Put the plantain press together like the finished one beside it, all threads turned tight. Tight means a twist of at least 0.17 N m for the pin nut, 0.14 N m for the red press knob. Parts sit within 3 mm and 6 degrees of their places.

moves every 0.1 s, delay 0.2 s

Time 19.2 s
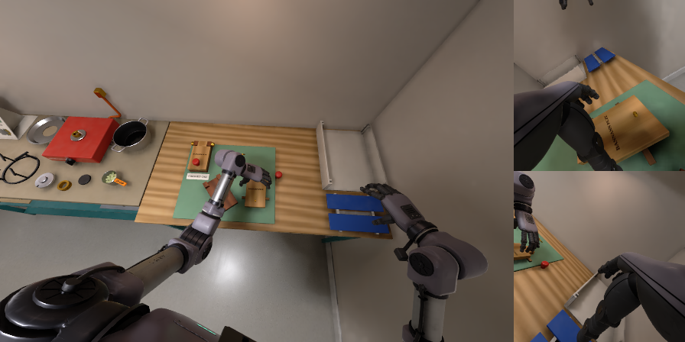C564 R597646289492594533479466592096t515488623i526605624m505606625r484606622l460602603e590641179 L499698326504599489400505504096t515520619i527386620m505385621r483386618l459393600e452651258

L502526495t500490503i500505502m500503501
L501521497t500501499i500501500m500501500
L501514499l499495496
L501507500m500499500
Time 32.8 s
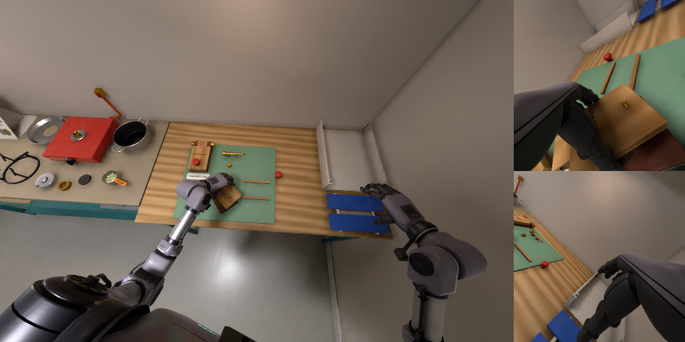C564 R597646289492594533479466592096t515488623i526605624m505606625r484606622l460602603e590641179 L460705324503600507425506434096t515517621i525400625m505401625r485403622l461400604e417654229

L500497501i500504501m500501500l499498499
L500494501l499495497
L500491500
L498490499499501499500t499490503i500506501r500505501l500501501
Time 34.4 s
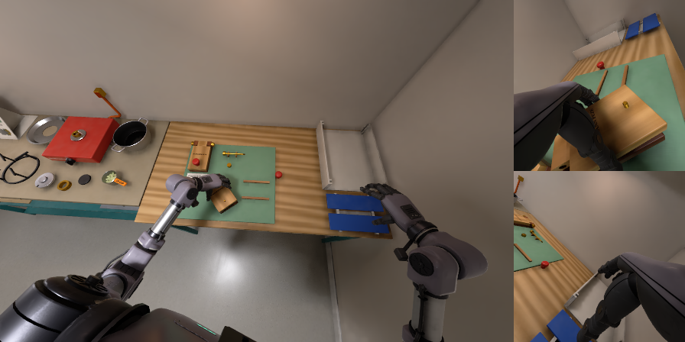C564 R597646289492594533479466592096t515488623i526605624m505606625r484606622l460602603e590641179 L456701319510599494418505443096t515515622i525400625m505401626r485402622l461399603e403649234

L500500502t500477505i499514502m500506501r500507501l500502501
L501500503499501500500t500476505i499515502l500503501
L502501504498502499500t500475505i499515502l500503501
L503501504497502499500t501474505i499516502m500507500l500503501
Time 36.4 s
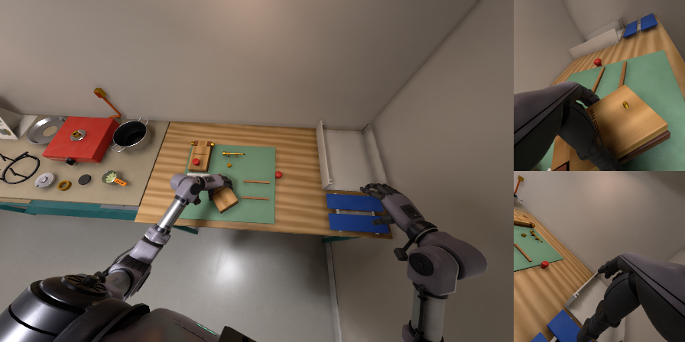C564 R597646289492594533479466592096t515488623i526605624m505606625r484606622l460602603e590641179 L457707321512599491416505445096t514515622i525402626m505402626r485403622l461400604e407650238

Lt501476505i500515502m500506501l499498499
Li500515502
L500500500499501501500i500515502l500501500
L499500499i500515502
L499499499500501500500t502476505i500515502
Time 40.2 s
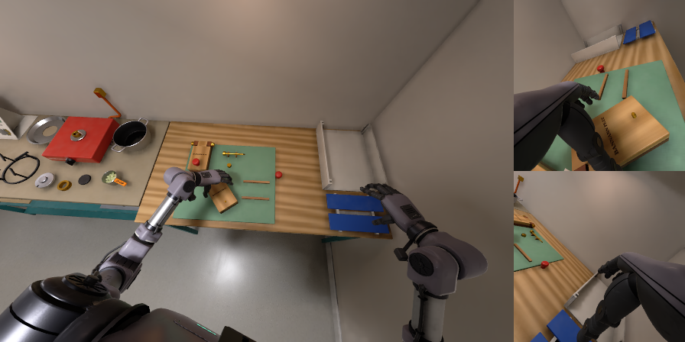C564 R597646289492594533479466592096t515488623i526605624m505606625r484606622l460602603e590641179 L455696322511599490415504447096t515519619i527388621m505387622r484392619l459393599e401647240

Lr502533451l509549455
Lr500508471l503519463
Ll500502483
Lr500500496l500501495
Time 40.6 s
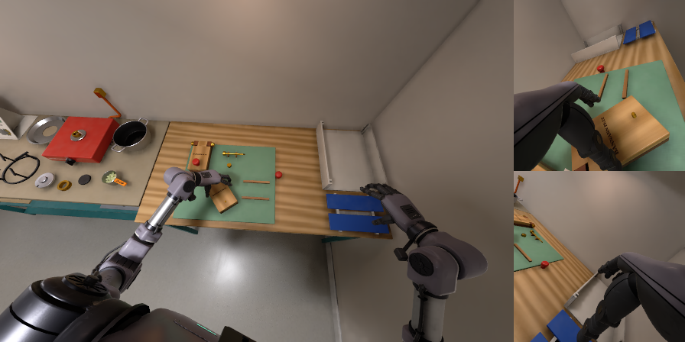C564 R597646289492594533479466592096t515488623i526605624m505606625r484606622l460602603e590641179 L455696322511599490415504447096t515513623i526395625m505393625r489460573l473463571e401647240

L500500503501498500500t500497501i500504501m500504500r500500498l500500496
L501499508502496500500t500493501i499507500m500507500
L503500516503491500500t500490501i499509500m500510500
L505500527504486500500t500489500i499508499m500511500
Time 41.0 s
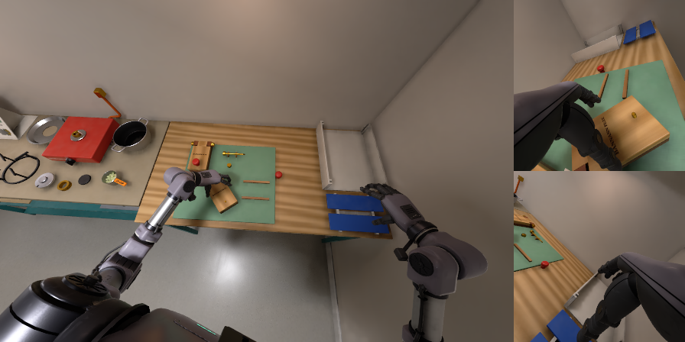C564 R597646289492594533479466592096t515488623i526605624m505606625r484606622l460602603e590641179 L455696322511599491416505446096t515511623i525399626m505396625r489460566l473463561e401648240

L508500537506480499500t500490500i499508499m500511500
L509499546508476500500t500489500i499509500m500511500
L510500550510473500500t500489500i499510500m500511500
L511500552510472500500t500488500i499510500m500511500
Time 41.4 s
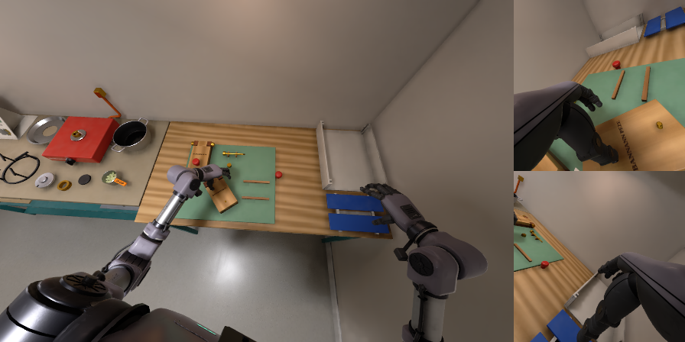C564 R597646289493594533479466592096t515488623i526605624m505606625r484606622l460602603e590641179 L458696335513599500430509429073t515498624i524410625m505409625r489460566l473463560e412652242

L511501552510471500500t500489500i499511500m500511500
L511500553510471500500t500489500i499511500m500511500
L511500549509473500500t500490500i499511500m500511500
L510500544509476500500t500492500i500505500m500505500
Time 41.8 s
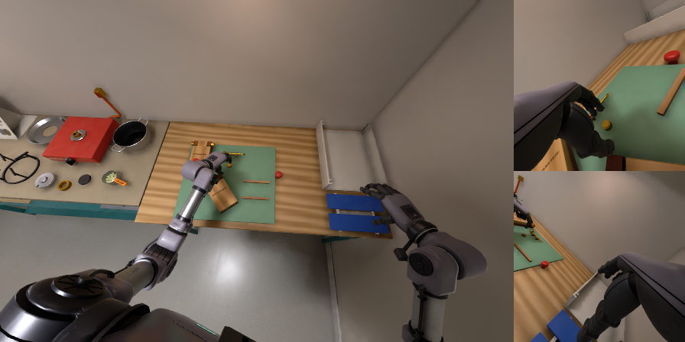C564 R597646289493594533479466592096t515488623i526605624m505606625r484606622l460602603e590641179 L461696357510598517463520409046t515484624i523423625m505423625r489460566l473463560e432654249

L509499533507482501500t500498500i500504500m500504500
L506500522505488501500t500498500
L504500513503493500500t500496499i500504499m500504499l500500499
L501501505t499500500i500501500m500501500l500500499
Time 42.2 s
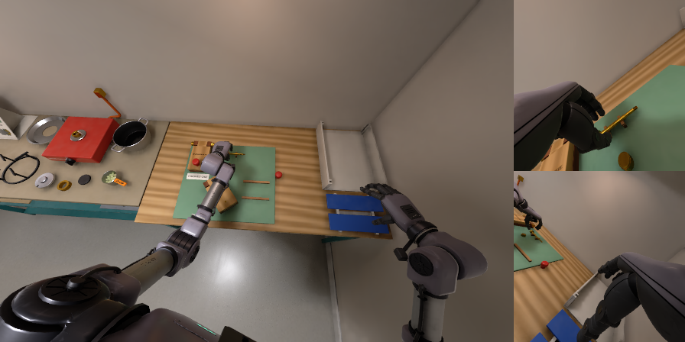C564 R597646289493594533479466592096t515488623i526605624m505606625r484606622l460602603e590641179 L465696373503596529491529405030t515476624i522431625m505431625r489460566l473463560e444652258

Lt500498500i500501500m500501500
Lt500501501i500498501m500499501l500500501
Li500499500m500499500l500500501
L500502501t500499500i500501500m500501500
L500505502i500501500m500501500
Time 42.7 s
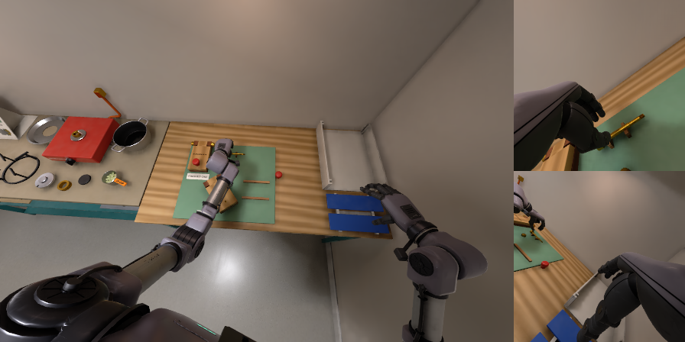C564 R597646289492594533479466592096t515488623i526605624m505606625r484606622l460602603e590641179 L465696376502595531495531405027t515475624i522432625m505432625r489460566l473463559e445651259

L500512503
L500519505
L500523507
L500521507
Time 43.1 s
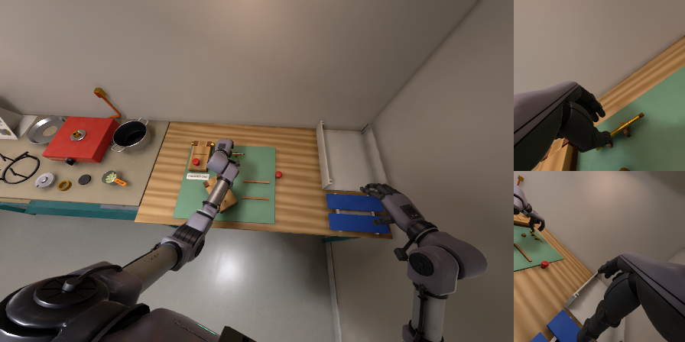C564 R597646289492594533479466592096t515488623i526605624m505606625r484606622l460602603e590641179 L465700377502595531495531405026t515474624i522433625m505433625r489460566l473463560e446651261

L500518505
L500513504
L501509503
L501505502
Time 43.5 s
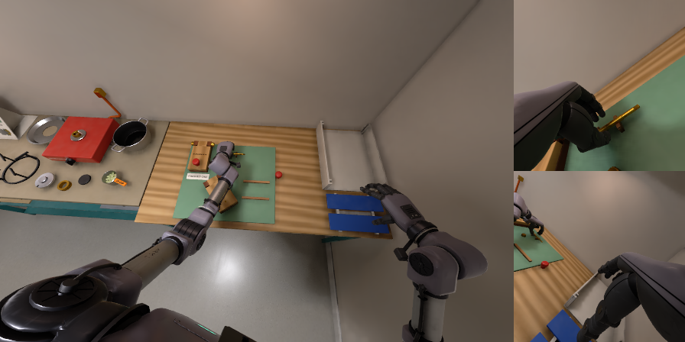C564 R597646289493594533479466592096t515488623i526605624m505606625r484606622l460602603e590641179 L465708379502595531495531405026t515474624i522433625m505433625r489460566l473463560e447649266

L500503500500500501500
hold
hold
hold
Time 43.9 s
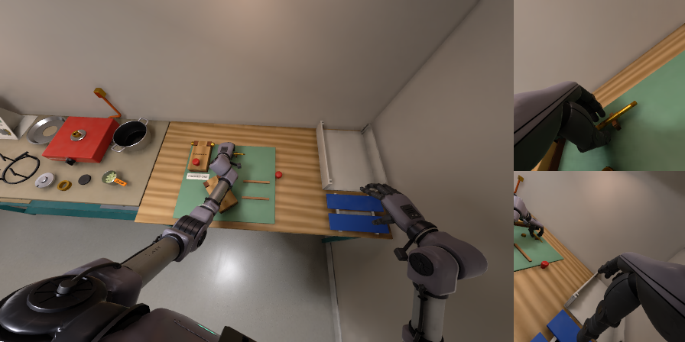C564 R597646289492594533479466592096t515488623i526605624m505606625r484606622l460602603e590641179 L465710380501595531495531405025t515473624i522433625m505433625r489460566l473463560e447648267

hold
L500499500t500499500i500502500m500502500
Lt500496500i499505500m500505500
Li499506500m500505500
Lt500496500i499506500m500505500
Lt500496500i499506500m500505500
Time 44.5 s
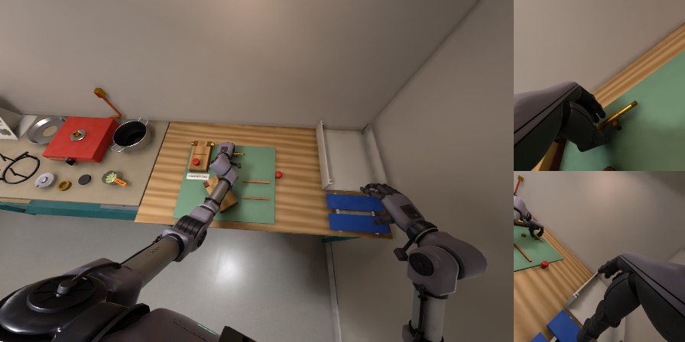C564 R597646289492594533479466592096t515488623i526605624m505606625r484606622l460602603e590641179 L465710380501595531495531405018t515470624i522437626m505437625r489460566l473463560e447648267

Lt500496500i499506500m500505500
Lt500496500i499506500m500506500
Lt500496500i499506500m500506500
Lt500501500i500502500m500506500
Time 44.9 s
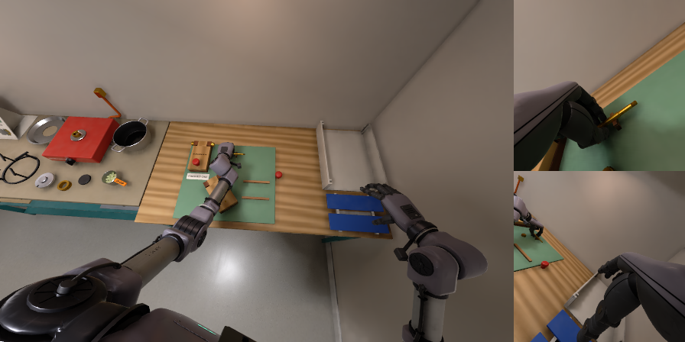C564 R597646289492594533479466592096t515488623i526605624m505606625r484606622l460602603e590641179 L465710380501595531495531405008t515467624i521443626m505443626r489460566l473463560e447648267

Lt500496499i500503499m500501499
Lt501491498i500505498m500502498r500500498l500500498
Lt501486496i499506497m500504497r500500497
Lm500505497l500500497
